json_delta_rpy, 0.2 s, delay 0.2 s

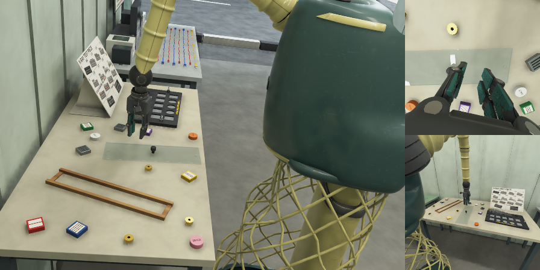R 654 -72 109, 0 1 -100, 100 0 0, 35. Base. Camera 233 1157 835, 12 -87 -48, -97 -20 13

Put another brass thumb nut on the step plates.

{"arm": {"position": {"x": -10.7, "y": 34.3, "z": 0.2}, "rotation": {"roll": 0.0, "pitch": 0.0, "yaw": 6.6}, "grip": 0.34}}
